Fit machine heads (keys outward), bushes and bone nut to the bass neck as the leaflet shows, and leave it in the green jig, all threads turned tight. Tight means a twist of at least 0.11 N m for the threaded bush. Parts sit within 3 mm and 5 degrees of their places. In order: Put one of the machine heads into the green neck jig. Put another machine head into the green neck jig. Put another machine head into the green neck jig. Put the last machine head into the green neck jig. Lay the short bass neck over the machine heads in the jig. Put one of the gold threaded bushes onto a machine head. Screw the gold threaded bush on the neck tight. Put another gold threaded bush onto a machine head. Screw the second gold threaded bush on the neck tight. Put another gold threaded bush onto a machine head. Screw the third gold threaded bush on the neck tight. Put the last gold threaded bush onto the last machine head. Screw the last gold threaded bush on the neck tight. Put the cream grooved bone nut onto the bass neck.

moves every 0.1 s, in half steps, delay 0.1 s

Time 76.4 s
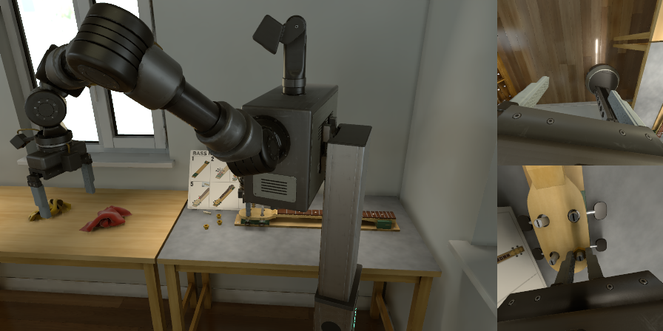C522 R497704618499600500488500401021e547614646 L401587430500600500539500592110e452504393

R502500500500602500511
R502500500500564500500e502502500
R502500500500526500500
hold
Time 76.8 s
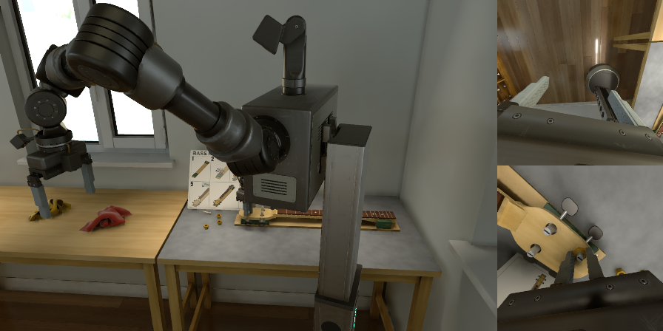C522 R497704618500600500435500424029e548615645 L401587430500600500539500592110e452504393

R500500500500492500500
R498500500500454500500
R498500500500414500500
R500500500500394500500
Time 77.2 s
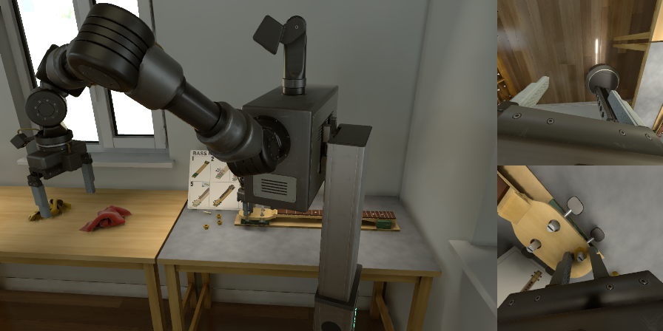C522 R497704618500600500452500412032e548615646 L401587430500600500539500592110e452504393

R500500500500390500500
R500500498500390500500
R500500498500390500500
R500500500500390500500
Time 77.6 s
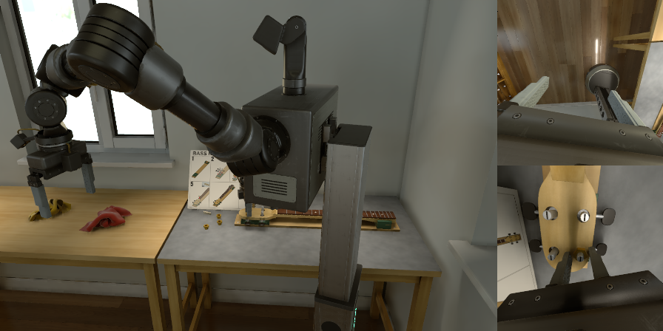C522 R497704618500600500530500405032e546613647 L401587430500600500539500592110e452504393

R500498500500390500500e490484508
R500498500500388500500
R500498500502388500500
R500500500500390500500
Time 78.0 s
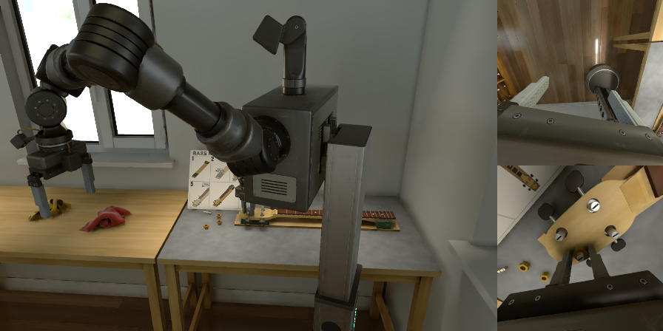C522 R497704618500600500594500465032e544610648 L401587430500600500539500592110e452504393

R502500500500390500500
R502500500500390500500
R500500500500390500500
R500500500500390500500
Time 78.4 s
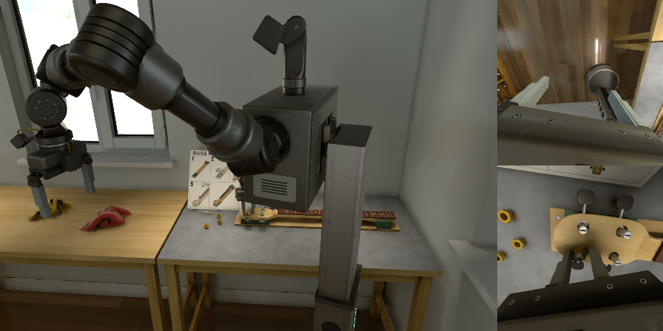C522 R497704618500600500594500534032e543609649 L401587430500600500539500592110e452504393

R500500500500390502500e491486505
R500500500500390500500
R500500500500390500500
R500500500500390500500
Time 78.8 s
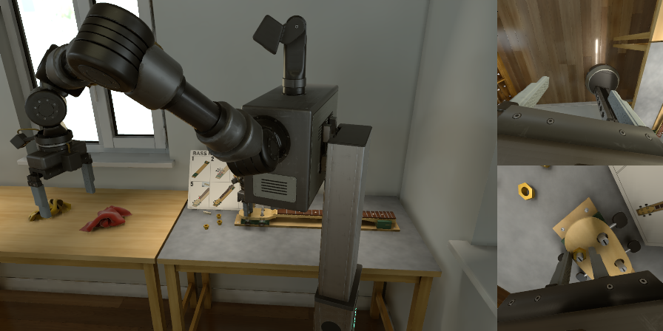C522 R497704618500600500541500591032e541606650 L401587430500600500539500592110e452504393

R500498500500390500500
R500498500500390500500
R502500500500390500500
R500500500500390500500
